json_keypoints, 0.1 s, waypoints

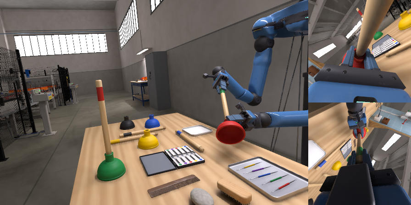R 508 -89 239, 48 77 -43, -23 58 78, 21. L 634 107 130, 98 12 16, 20 -57 -80, 32. Base. Camera 1130 738 367, -27 -95 -16, -95 29 -9
{"right": {"points": [450.7, -181.3, 290.9, 512.5, -101.2, 223.2, 503.2, -77.4, 255.3]}, "left": {"points": [516.7, 92.3, 111.5, 639.5, 92.1, 109.8, 629.2, 121.6, 150.9]}, "base": [0.0, 0.0, 0.000]}

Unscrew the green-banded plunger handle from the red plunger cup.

{"right": {"points": [450.0, -180.3, 289.9, 517.4, -104.7, 220.6, 498.3, -72.9, 255.6]}, "left": {"points": [515.9, 91.9, 112.2, 635.5, 101.0, 122.5, 631.6, 112.5, 138.4]}, "base": [-0.6, -0.9, -0.001]}
